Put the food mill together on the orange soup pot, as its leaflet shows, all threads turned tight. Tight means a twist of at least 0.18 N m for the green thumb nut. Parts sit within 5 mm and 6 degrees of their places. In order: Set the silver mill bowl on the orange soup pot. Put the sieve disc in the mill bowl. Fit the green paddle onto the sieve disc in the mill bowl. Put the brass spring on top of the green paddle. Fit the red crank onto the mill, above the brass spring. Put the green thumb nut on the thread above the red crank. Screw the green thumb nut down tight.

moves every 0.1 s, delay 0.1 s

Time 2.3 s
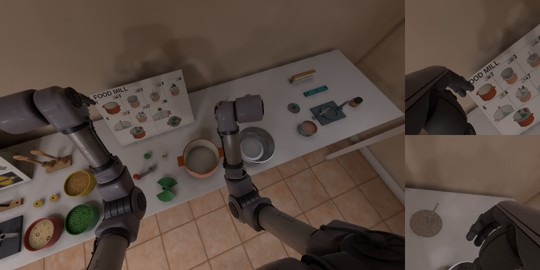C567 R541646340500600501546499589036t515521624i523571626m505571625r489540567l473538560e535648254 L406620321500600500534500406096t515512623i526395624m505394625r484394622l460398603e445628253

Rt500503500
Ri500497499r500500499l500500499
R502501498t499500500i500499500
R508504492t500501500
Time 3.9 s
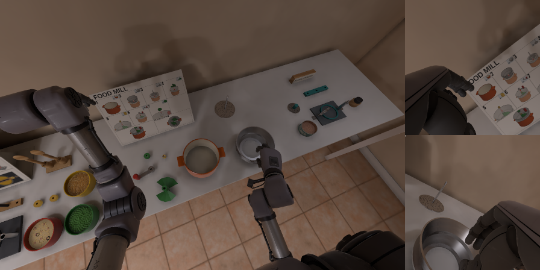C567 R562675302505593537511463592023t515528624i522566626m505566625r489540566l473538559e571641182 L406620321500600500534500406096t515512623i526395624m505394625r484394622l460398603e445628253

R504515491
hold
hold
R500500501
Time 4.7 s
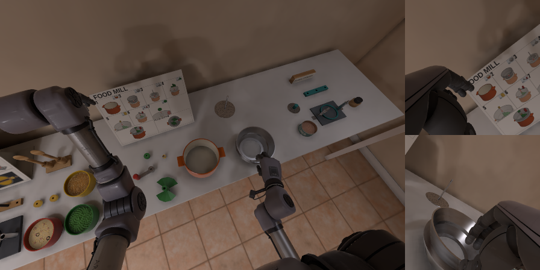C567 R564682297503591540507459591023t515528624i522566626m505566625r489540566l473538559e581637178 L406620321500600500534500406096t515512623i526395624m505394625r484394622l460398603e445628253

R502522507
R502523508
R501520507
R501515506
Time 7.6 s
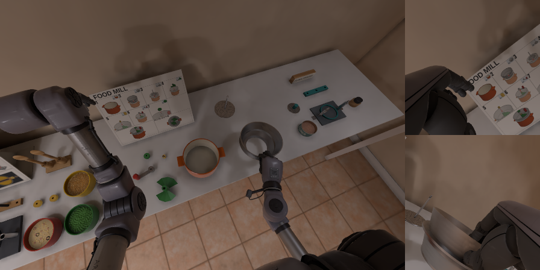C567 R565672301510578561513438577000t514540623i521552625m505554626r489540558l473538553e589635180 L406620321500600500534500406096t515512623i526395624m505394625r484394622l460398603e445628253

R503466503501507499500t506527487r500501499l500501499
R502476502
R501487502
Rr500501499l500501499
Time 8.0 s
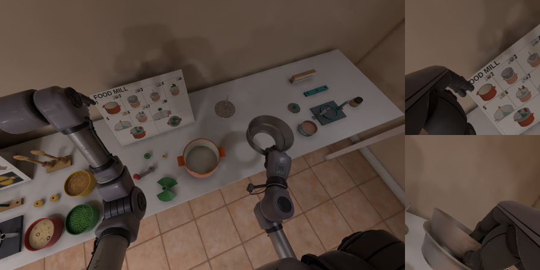C567 R566658302516579560521438576000t514540624i521553625m505554626r488542557l472539552e576637177 L406620321500600500534500406096t515512623i526395624m505394625r484394622l460398603e445628253

hold
hold
hold
R500499500502500500500
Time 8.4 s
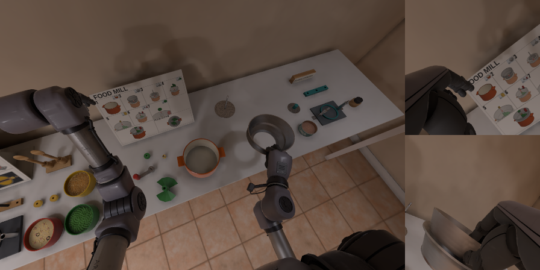C567 R566657302516578560520438576000t514540624i521553625m505554626r488543556l472540551e575637177 L406620321500600500534500406096t515512623i526395624m505394625r484394622l460398603e445628253

B499502504
B496509515
B492518532
B487528548
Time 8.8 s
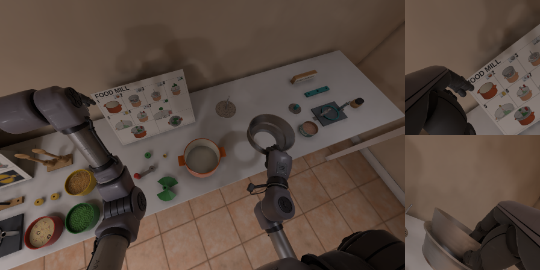C567 R565657302516578561520437575000t514540624i521553625m505554626r488543556l472540551e576637177 L405620320500600500535500406096t515512623i526395624m505394625r484394622l460398603e444628251

B483535560
Ri498481492 B480539568
B480540569
R501498500501500499500 B480539569
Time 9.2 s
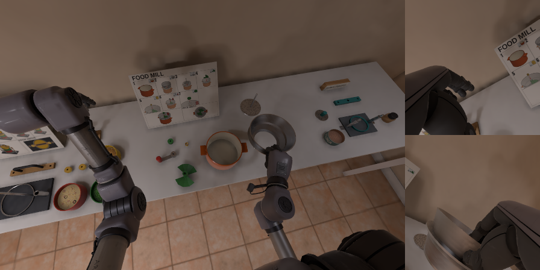C566 R560653298514578561518437576000t515540624i521553626m505553626r488543556l472540551e576632174 L400615311500600500538500408096t515512623i526395624m505394625r484394622l460398603e442624244

B482535562
B485529552
B490521537
R502498502 B495512521
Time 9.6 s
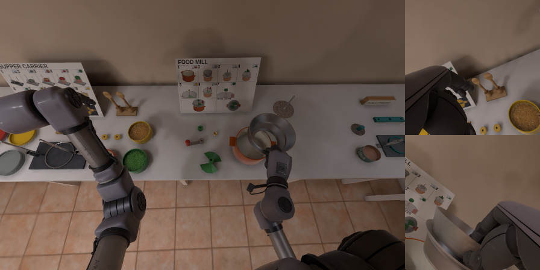C566 R558655300516578561519437575000t515540624i521552626m505553626r488543556l472540551e570635175 L398617317500600500536500407096t515512623i526395624m505394625r484394622l460398603e438626249

hold
hold
hold
hold
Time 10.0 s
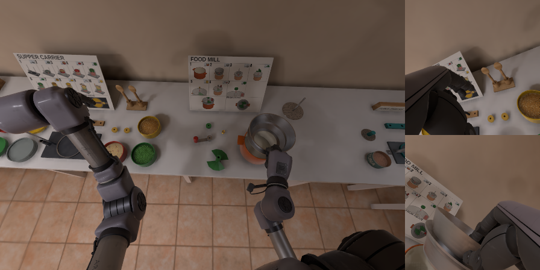C565 R567653300517578560521437575000t515540624i521552626m505553625r488543556l472540551e575632175 L407615321500600500533500406096t515512623i526395624m505394625r484394622l460398603e445624252

hold
hold
R499507500
R499515500
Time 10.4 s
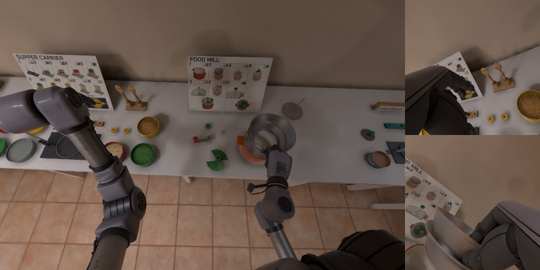C566 R567654301516578561520437575000t515540624i521552626m505553625r488543556l472540551e578634175 L407617319500600500535500406096t515512623i526395624m505394625r484394622l460398603e446626250

R499517500
R499513500
R499507500
R500502500
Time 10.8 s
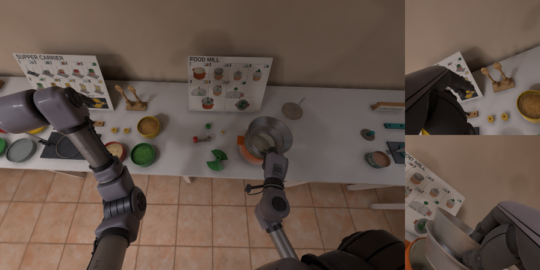C566 R567661300516578561520437575000t515540624i521552626m505553625r488543556l472540551e581634176 L407617319500600500535500406096t515512623i526395624m505394625r484394622l460398603e446626250

hold
hold
hold
hold
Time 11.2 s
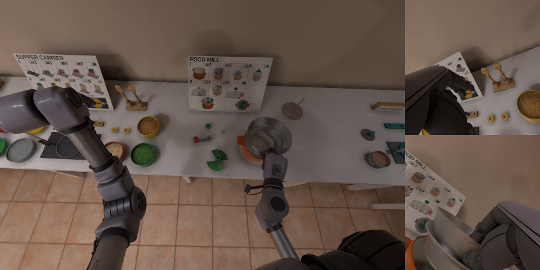C566 R567662300516578561520437575000t515540624i521552626m505553625r488543556l472540551e581634177 L407617319500600500535500406096t515512623i526395624m505394625r484394622l460398603e446626250

R500498501t506527487i498481491
hold
R500498501
hold
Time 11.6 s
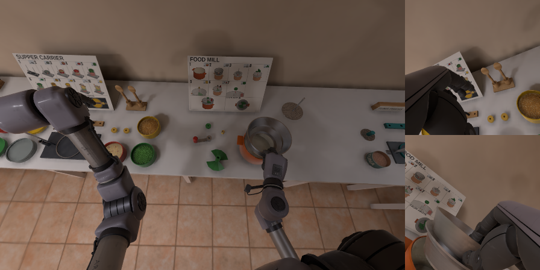C566 R567662301516578561520437575000t515540624i521552626m505553625r488543556l472540551e581634177 L407617319500600500535500406096t515512623i526395624m505394625r484394622l460398603e446626250

hold
R499505500504500499500
R498513500506500498500
R499518500507500498500
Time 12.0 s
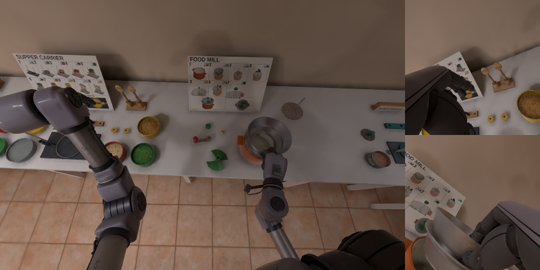C565 R566661300518577562521436574000t515540624i521552626m505553625r488543556l472540551e580633176 L406615321500600500534500406096t515512623i526395624m505394625r484394622l460398603e445624252

R499519500507500498500m500487492
R499520500505500498500
R499520500
R500517501
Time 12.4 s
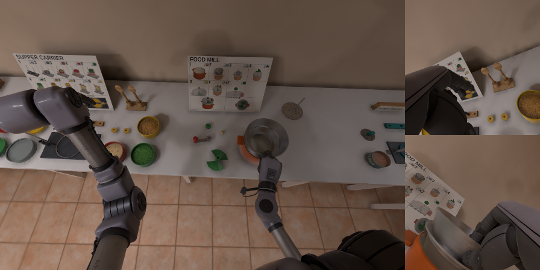C566 R566671301519571568518430569000t515540624i521552626m505553625r488543556l472540551e587635180 L407617319500600500535500406096t515512623i526395624m505394625r484394622l460398603e446626250

R500513501
R500506500
hold
hold
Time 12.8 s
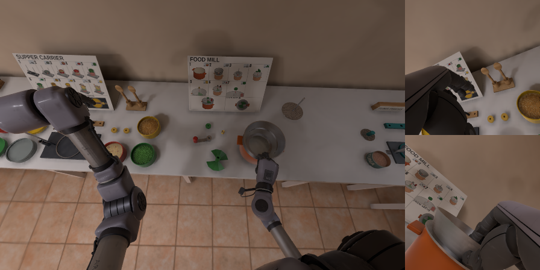C566 R566676301519571568518430569000t515539624i521552626m505553625r488543556l472540551e587636182 L407617319500600500535500406096t515512623i526395624m505394625r484394622l460398603e446626250

hold
hold
R501500501498500501500t504521491i499485493m500490494
R501499501495500502500t501507498i500495498m500497498
R501498501492500502500t500499500i500501500m500501500
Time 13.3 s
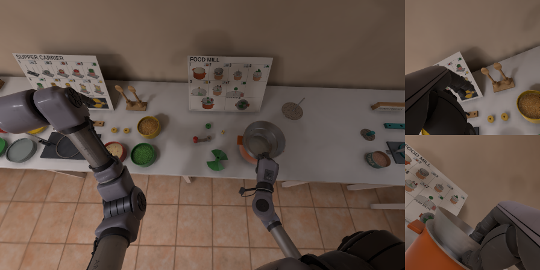C566 R566677301518573566518432571000t515540624i521552626m505553625r488543556l472540551e587636182 L407617319500600500535500406096t515512623i526395624m505394625r484394622l460398603e446626250

R501497502489501503500
R500496502488501503500t500499500
R499494501489500503500i500501500m500501500
R499490497t500498500i500503500m500503500
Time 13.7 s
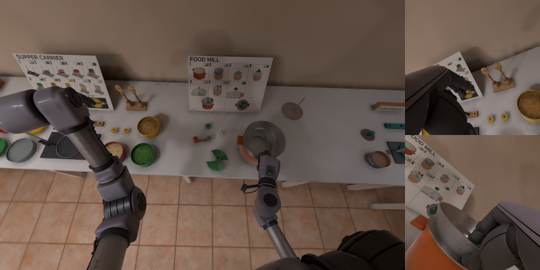C566 R566676301515583554522444580002t515537624i521553626m505554626r488543556l472540551e582637180 L407617319500600500535500406096t515512623i526395624m505394625r484394622l460398603e446626250

R498485493498500500500t500494500i501509500m500507500r500499503l500499502
R498483490t500490500i501511500m500509500r500498506l500499504
R499481492t500490500i501511500m500510500r500498508l500499504
R505484501500502502500t500494500l500499505
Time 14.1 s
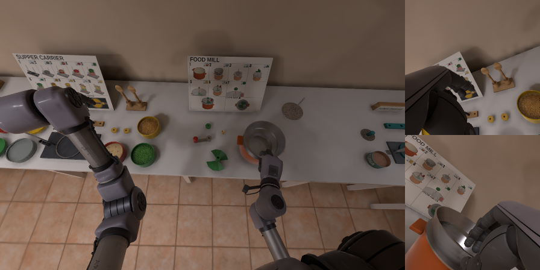C566 R565670298514585550522448582018t515529624i522563626m505562626r488541560l473539554e575635176 L407617319500600500535500406096t515512623i526395624m505394625r484394622l460398603e446626250

R512488511500505504500t500499500r500500504l500499504
R520491521501510506500r500500502l500499504
R525493528501513507500
R527495531501515509500r500500501
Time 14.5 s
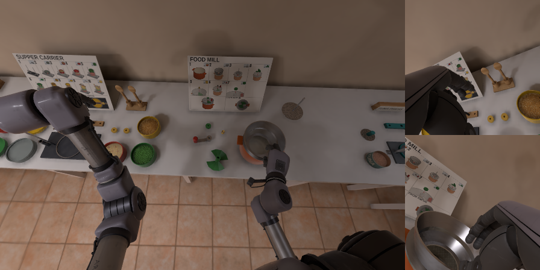C565 R571663303514586549535449579026t515526624i522568626m505567626r489540565l473538559e575636179 L407615321500600500534500406096t515512623i526395624m505394625r484394622l460398603e445624252

R527497531501515509500
R525499527501514508500
R521499523500512506500
R517499519500508504500
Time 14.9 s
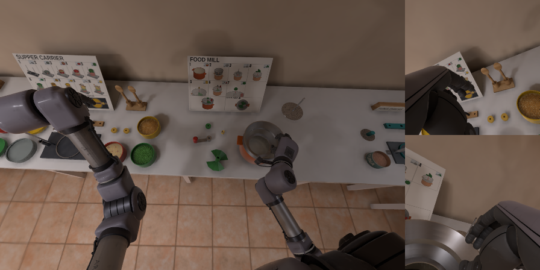C566 R582664315511587548554454570026t515527624i522568626m505568626r489540566l473538560e590643197 L407617319500600500535500406096t515512623i526395624m505394625r484394622l460398603e446626250

R512499514500504502500
R507500507
hold
R500500500
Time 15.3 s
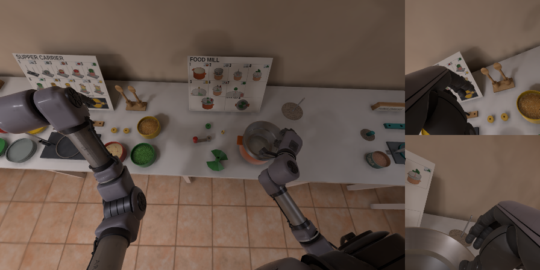C566 R586664320511587547559456567026t515527624i522568626m505568626r489540566l473538560e596644205 L407617319500600500535500406096t515512623i526395624m505394625r484394622l460398603e446626250

hold
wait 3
R500501499
hold
hold
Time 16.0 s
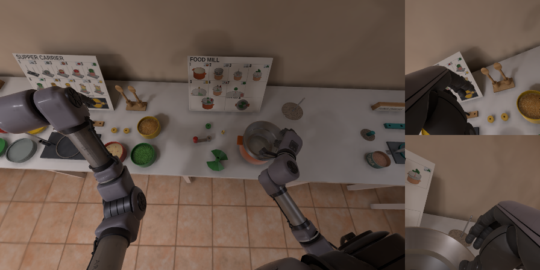C566 R586664320511587547559456567026t515527624i522568626m505568626r489540566l473538560e596644205 L407617319500600500535500406096t515512623i526395624m505394625r484394622l460398603e446626250

hold
R500499500
R500495500e500495500 L500495500e500495500
R500487500e500487500 L500487500e500487500
R500479501e500480500 L500479500e500480501
